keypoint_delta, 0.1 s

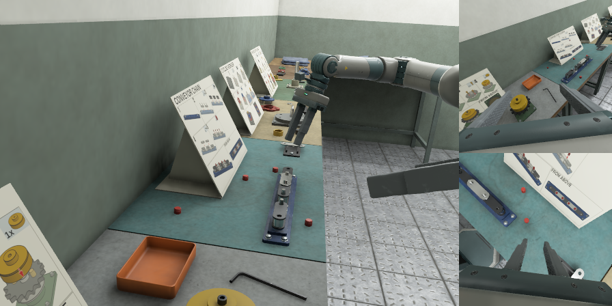R 235 397 1332, -31 94 -15, -41 1 91, 43. L 224 183 471, -67 44 60, 71 12 69, 128. Base. Camera 488, 2 32 95, 100 -6 0

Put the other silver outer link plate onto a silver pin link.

R514500545481500514507499522 L500500500 B500500500
